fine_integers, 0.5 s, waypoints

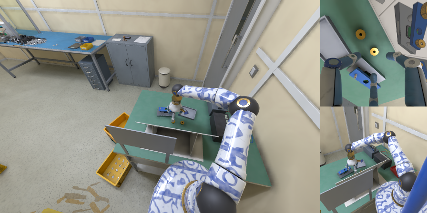R 534 165 85, 0 0 -100, -45 89 0, 67, tips 0 -42 147, 36 21 147, -36 21 146. Base. Head 11 49. Camera 16 166 766, 65 13 -75, 20 -98 0
53432,16518,8468,-7207,30521,39,6740,0,-4205,14681,3574,2101,14656,-3582,2114,14637,0,0,0,1999,8489

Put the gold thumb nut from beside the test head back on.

53087,16300,6758,-8060,30388,41,6759,0,-4248,14676,3551,2128,14648,-3517,2084,14662,1,-4,-3,1992,8488
